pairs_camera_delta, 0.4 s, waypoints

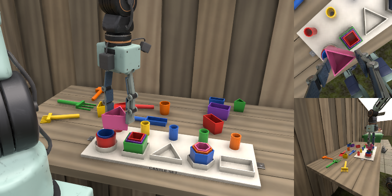R -74 37 692, -3 92 39, 79 26 -56, 63. Base. Camera 1202, 1 -92 -39

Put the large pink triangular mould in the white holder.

position x=+141 y=+27 z=-20 rotation rx=-0.1 ry=+6.7 rz=+2.1 grip=-4
